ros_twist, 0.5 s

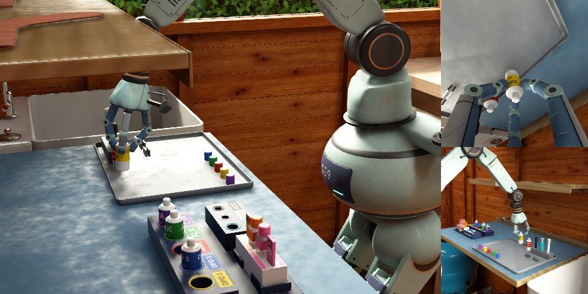R 551 -83 82, 23 0 -97, 94 26 22, 25, tips 0 -21 146, 17 10 146, -18 10 146. Base. Camera 718 1226 512, -27 -91 -32, -96 29 -1

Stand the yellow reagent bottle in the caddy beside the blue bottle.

twist: {linear: {x: -0.013, y: 0.245, z: 0.061}, angular: {x: 0.00, y: 0.03, z: 0.00}}
gripper: {position: 0.010}
thumb: {thumb_x: 0.000, thumb_y: 0.000, thumb_z: 0.000}
index: {index_x: 0.000, index_y: 0.000, index_z: 0.000}
middle: {middle_x: 0.000, middle_y: 0.000, middle_z: 0.000}
cmd_vel: {linear: {x: 0.000, y: 0.000}, angular: {z: 0.000}}
